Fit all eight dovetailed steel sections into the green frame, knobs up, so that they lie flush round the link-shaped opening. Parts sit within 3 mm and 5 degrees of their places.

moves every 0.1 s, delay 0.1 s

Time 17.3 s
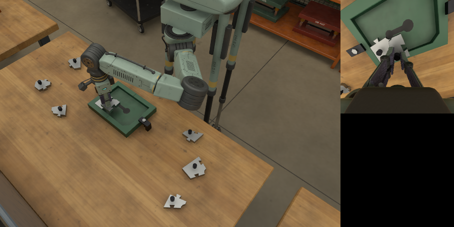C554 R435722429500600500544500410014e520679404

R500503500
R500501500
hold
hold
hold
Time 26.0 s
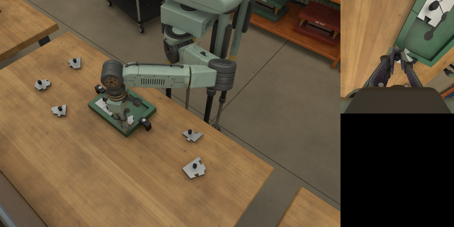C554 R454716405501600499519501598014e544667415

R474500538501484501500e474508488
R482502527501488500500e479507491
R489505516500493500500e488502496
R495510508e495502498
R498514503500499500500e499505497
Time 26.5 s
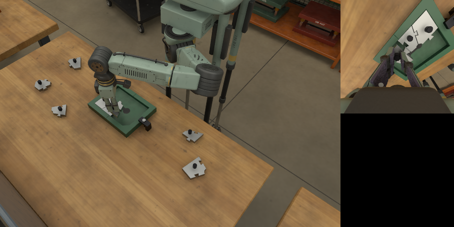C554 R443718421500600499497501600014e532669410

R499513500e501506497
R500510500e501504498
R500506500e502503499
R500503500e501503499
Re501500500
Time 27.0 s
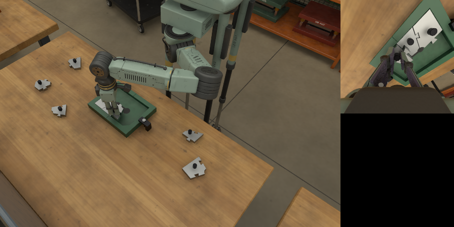C554 R443724421500600500496500600014e532671409

R500500500
hold
hold
hold
R500499500501499501500
R501500500501498501500
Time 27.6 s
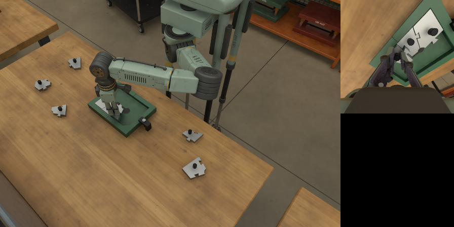C554 R443724421500600500496500600014e532671409

R501501499500498501500
R500502500500499500500
R500502500
R500502500
R500502500
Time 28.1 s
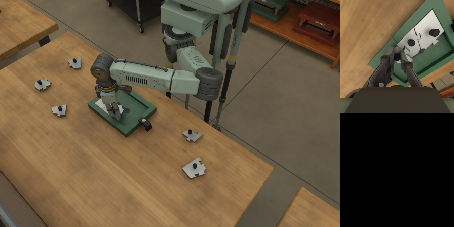C554 R443726421499600501494499600014e533672409

R500503500
R500505500
R500505500
R500504500
R500504500
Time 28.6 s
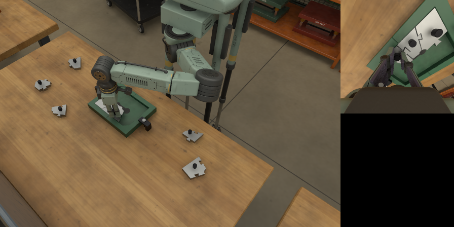C554 R443728421499600501494499600014e533673408

R500503500
R500501500
hold
hold
R500500500500500500511
R500499500
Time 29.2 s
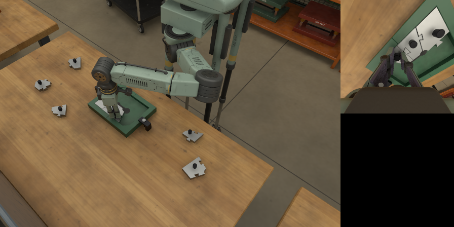C554 R443729421500600501494499600014e533674408

hold
R500497500
R500490500
R499481501e499489504
R495477503500501500500e494488503
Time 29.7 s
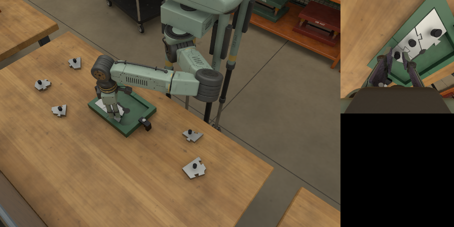C554 R443726421499600501494499600026e533673408

R488477506500504500521e487489501
R476483512500509500500e473491498
R464489518500513500500e459493496
R453496524500517500500e447496496
R447499527500519500500e441499498
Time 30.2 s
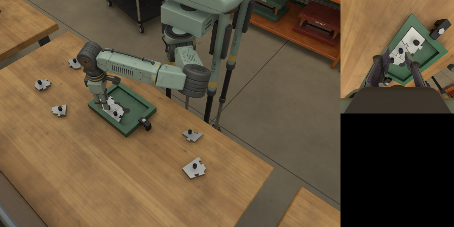C554 R431717427500600501509499600043e521668408

R444500529500521500500e437501502
R445501528500521500500e439503507
R444501528500520501500e440505511
R445500528500520501500e442504516
R445500528499520501500e443505520
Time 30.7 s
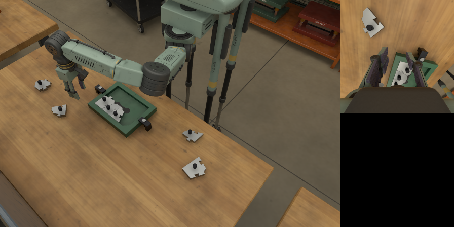C554 R401717443501600501546499589047e488668411

R444500528499520501500e444507525
R443501528500521501500e444508530
R444501527500521501500e448508534
R443500528500521501500e450508540
R445500528500520502500e451508545
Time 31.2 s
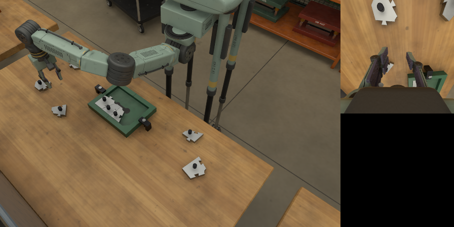C554 R371717458501600501576498565047e457672426

R451501524499518502500e459507545
R459501520499515501500e467506544
R470503514499510501500
R481506508500506501500
R491509502500503501500
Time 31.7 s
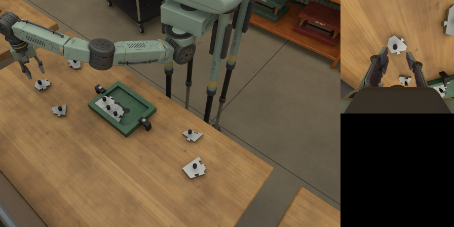C554 R349717469501600500591499542047e435675450

R497511499
R499510499
R500508500500500501500
R500505500
R500503499
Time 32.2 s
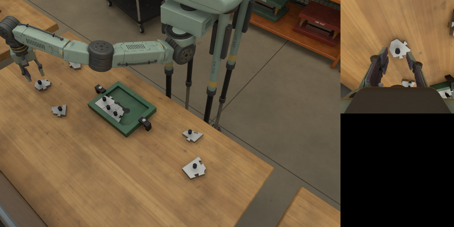C554 R348722469500600500592500540047e434678451

R500502500
hold
hold
hold
R502508499
R503516498
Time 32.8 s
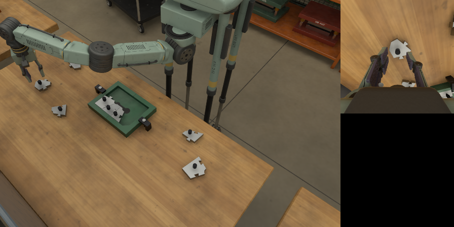C554 R348723469500600500592500540047e434679450

R502520498
R500518499500500500460
R500514500500500500460e501503497
R500509500500500500460
R500504500500500500460
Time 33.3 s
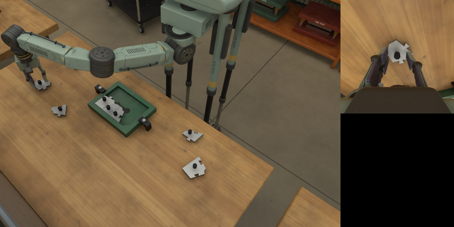C554 R348732469500600500592500540043e435683446

R500501500500500500464
R500500500
hold
hold
R501488500
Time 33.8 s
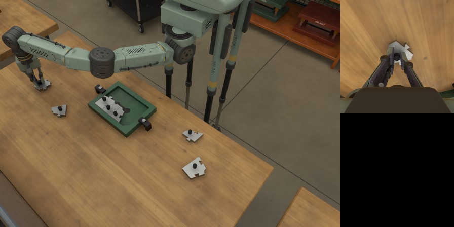C554 R348733469500600500592500540015e435683446

R501476500
R505466498500498500500
R512464495500495500500
R524471488500490500500e520482479
R536481482500486500500e530484466
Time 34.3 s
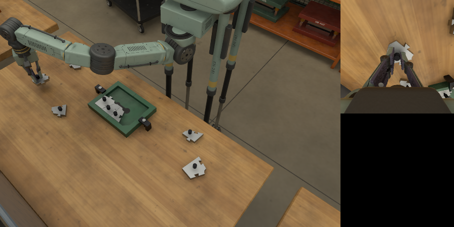C554 R351721468500600500590500543014e437678446

R546491476500481500500e539488457
R553497473501478499500e546491455
R557498472501477499500e551491457
R556499472501477499500e552492464
R557499472500476499500e555492469
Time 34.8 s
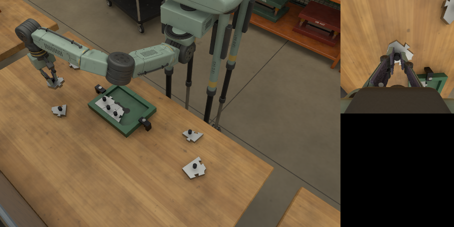C554 R375716455499600500570501571014e459671424

R556499472501477499500e556492474
R556498472501477499500e558492478
R556499472500477499500e558494483
R556500472500477499500e560494488
R557499472501476499500e562495492
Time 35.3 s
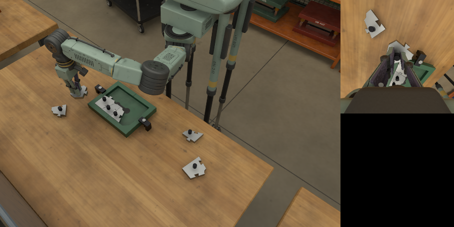C554 R405716441499600500534501594014e490667411

R556498473501477499500e558509491
R557499472500477499500e558516493
R556500471500477499500e559511500
R555499472500477499500e560504507
R549498476500479500500e554503511
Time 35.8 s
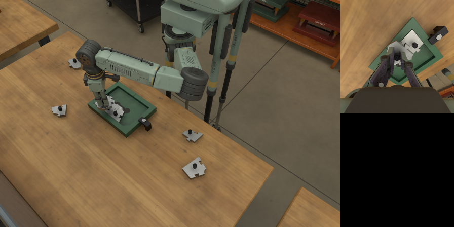C554 R435716426500600500492500600014e523671407

R540499480501483500500e543502512
R529502485501487499500
R519504490500492499500
R508510496500497500500
R503514499500499500500
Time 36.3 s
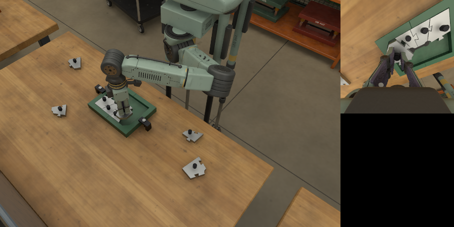C554 R455717416500600500464500593014e543672412

R500513500
R500509500
R500505500
R500503500
R500501500
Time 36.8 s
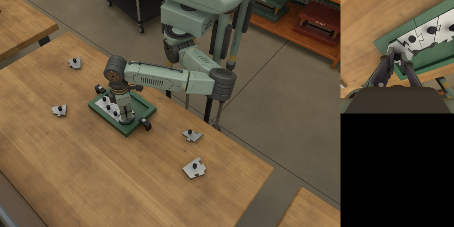C554 R456723416500600500463500593014e545676412

R500500500
hold
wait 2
R500499500
R501500500501499501500
R501501500
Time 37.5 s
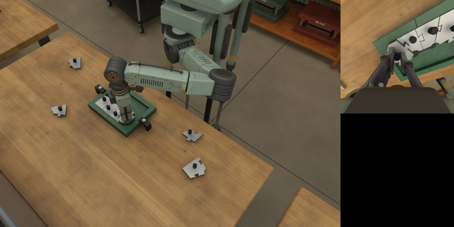C554 R455724416500600500463500593014e545676412

R500501500
R500501500
R500502500
R500502500
R500503500
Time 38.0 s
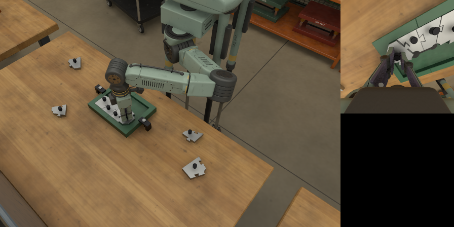C554 R456726416499600501462499593014e545677411

R500503500
R500504500e501498501
R500504500
R500504500
R500503500
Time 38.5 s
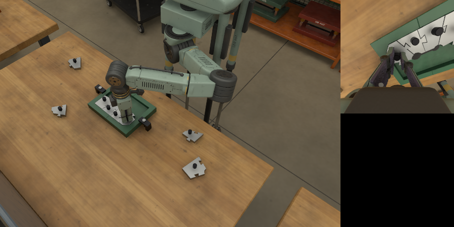C554 R456729416499600501462499593014e546677411

hold
hold
R500500500500500500510
R500499500
hold
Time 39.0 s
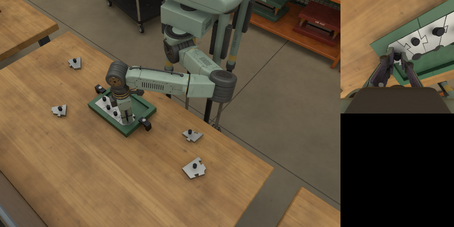C554 R456729416499600500462499593019e546678411

R500498500
R500490500
R501481499
R505477497500499500500
R510477493500497500521
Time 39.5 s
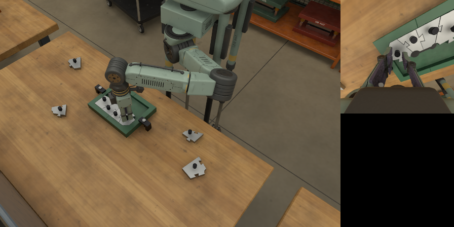C554 R456723415499600501462499593025e546676412

R520482485500494500500e517495510
R529490477500491500500e525498514
R538496469500489500500e531504516
R544499465500487500500e533507518
R546500464500487499500e531508518
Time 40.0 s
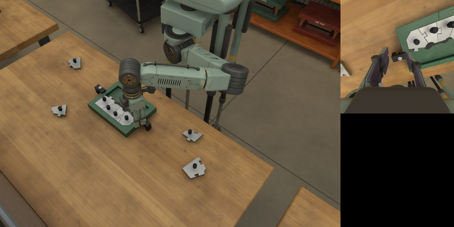C554 R471717404499600500449499586046e556675418

R546500464500487499500e527506518
R546500464500486499500e525498521
R547500464499486499500e521488524
R545500465499487499500e516490520
R546500464499487499500e513498514
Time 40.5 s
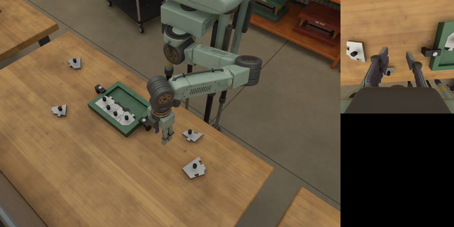C554 R496717384499600500429499570046e571676429

R545500464500487500500e510502509
R544500465500487500500e507502506
R540500468499488499500e504502503
R534501473499490499500e502503501
R523503481499493499500e501503500
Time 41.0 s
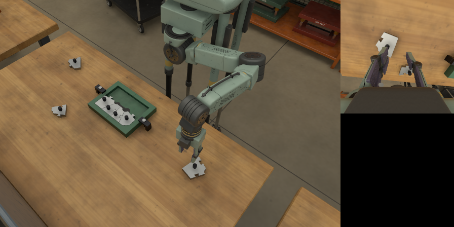C554 R519717366499600501414499552046e576676434

R515505488499496499500e500502499
R506508495e501502500
R501510499500499500500
R499510500
R499508500
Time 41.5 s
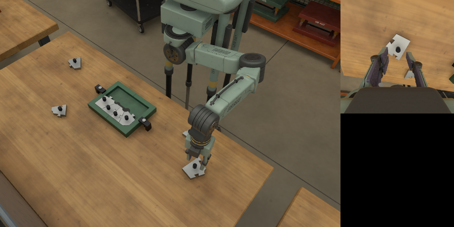C554 R525721362500600500411499546046e576678434

R500506500
R500503500
hold
hold
R499508501
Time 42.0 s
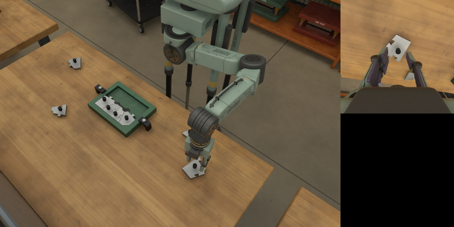C554 R525723362500600500411500546046e577679433

R498517502
R499520502
R500518501500500500460e503507501
R500515500500500500460e502504501
R500509500500500500460
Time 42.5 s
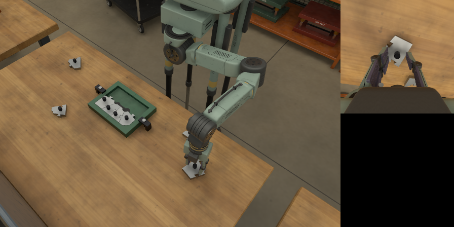C554 R524731362500600500411500546043e578683434

R500504500500500500460
hold
hold
hold
hold
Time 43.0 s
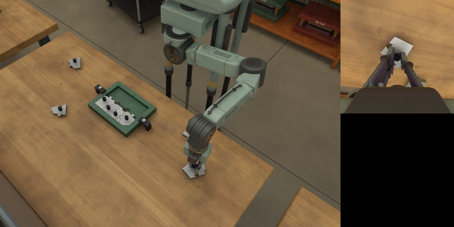C554 R524733362500600500411500546015e578684434

R500489500
R499476500500501500500
R497466503499504500500
R493463508499509500500e496483502
R487471515500519500500e497485503
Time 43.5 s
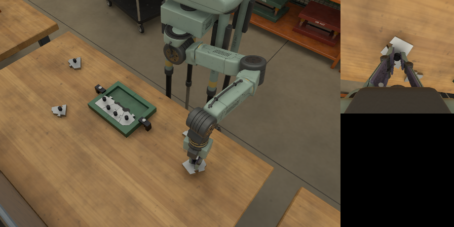C554 R523723363500600500413500550014e577681434

R481480522500528500500
R476490528500536500500
R472495533500542500500e501492505
R470499534500543500500e500491504
R470499535501544500500e498499498
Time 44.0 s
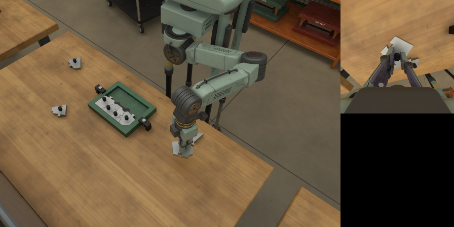C554 R511716377500600500459500591014e577677435

R470499534501543500500e497505494
R470499535500544500500e495495497
R470499535500544500500e494493496
R470498534501543500500e492501490
R470499534501544500500e489508484
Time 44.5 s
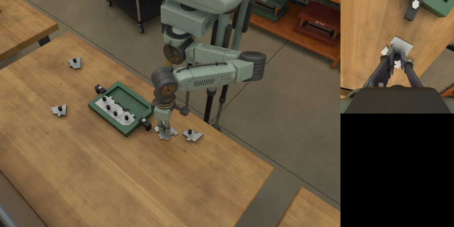C554 R495716396500600499539500592014e575675434

R471498534500543500500e487498488
R470498535500544501500e485493489
R470498534501543501500e482498485
R470499533501543500500e477505478
R471499533500543500500e473508476
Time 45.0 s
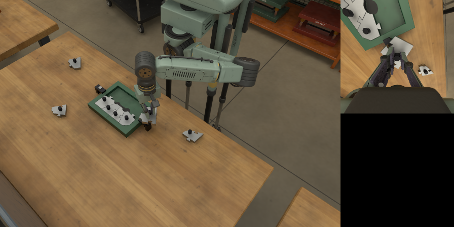C554 R479716414500600500594500535014e568675426

R474498530500538500500e475503480
R478498525501532500500e480490490
R485501518501523500500e488488496
R491504511500514501500
R495510505500506501500
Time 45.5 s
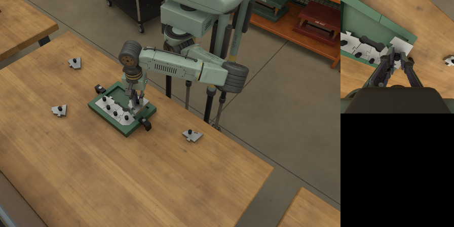C554 R467717428500600500597500476014e556674418

R499514501
R500512500
R500508500500500500500
R500505500e501501500
R501503500e502500501
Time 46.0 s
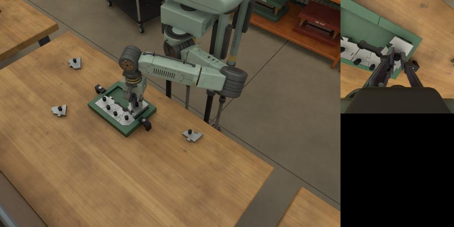C554 R467723428500600500596500473014e555677416

Re501499501
R500499500
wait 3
R500499500
R500500500501498500500
R500500500
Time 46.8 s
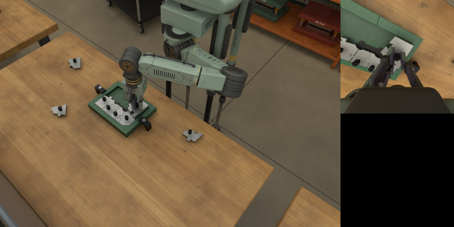C554 R467724428500600500596500473014e555677416

R500500499
R500501500
R500502500
R500502500
R500502501
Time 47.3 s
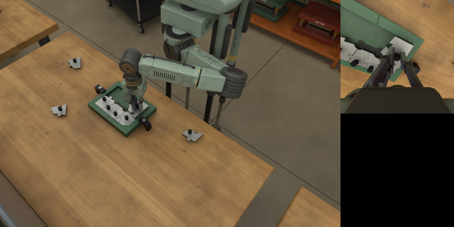C554 R467726428500600501597500475014e555678416

R500503501
R500504501
R500504500
R500503500
R500502500
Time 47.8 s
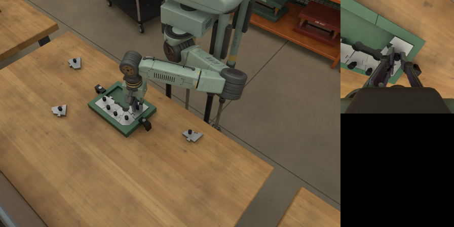C554 R467729428500600501597500475014e555679416

hold
hold
R501500501500500499511
hold
R500499500
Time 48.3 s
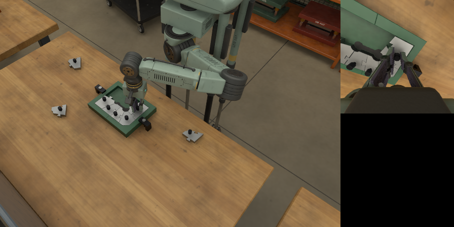C554 R467729428500600501597500475016e555680416

R500497500
R500490500e500492503
R499481500e499488503
R494476500e492487500
R486477500500500500521e484486496
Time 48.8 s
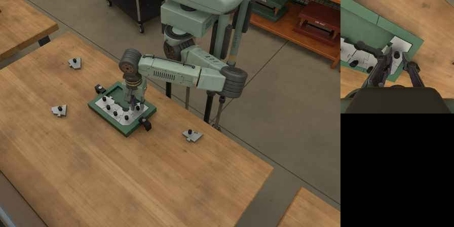C554 R467725429500600501597500475026e555677416

R471484500e470484491
R457490501e456483487
R444496501e444484485
R436499501e436487487
R434500501499500501500e434497488
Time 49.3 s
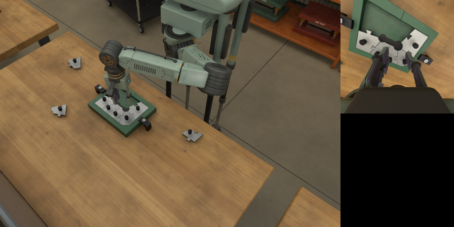C554 R448717429501600501597499475046e536668411

R433500500e431510489
R432500501e431509495
R432501501e434504503
R433500501e436502509
R435501501e440503514
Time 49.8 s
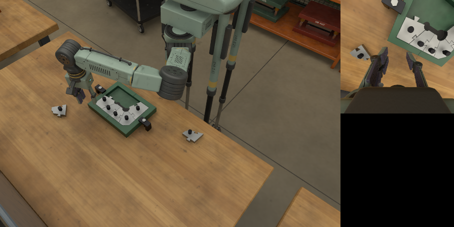C554 R412717429501600501597499475047e499669408

R441501500e447504516
R452501500e457503516
R466503500
R478506499
R489509499
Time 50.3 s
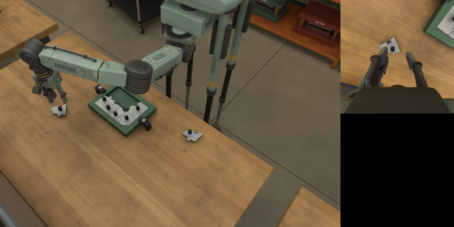C554 R384717430501600501597499475047e472671416

R497511499
R500510499
R500508499
R500506500
hold
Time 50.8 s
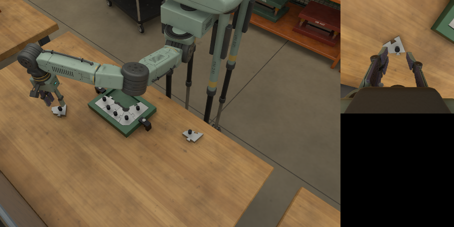C554 R381722429500600500597500475047e470674416

R500501500
hold
hold
R501509502
R502517503e503504497
R501520501
